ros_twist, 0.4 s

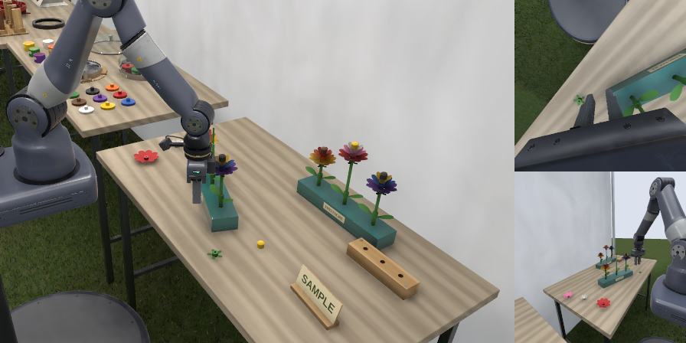R 364 -265 128, 0 1 -100, 50 86 1, 23. Base. Camera -165 -1253 876, 50 70 -51, 83 -55 6

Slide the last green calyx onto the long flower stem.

twist: {linear: {x: 0.000, y: -0.197, z: -0.109}, angular: {x: -0.03, y: -0.02, z: -0.09}}
gripper: {position: 0.023}
cmd_vel: {linear: {x: 0.000, y: 0.000}, angular: {z: 0.000}}
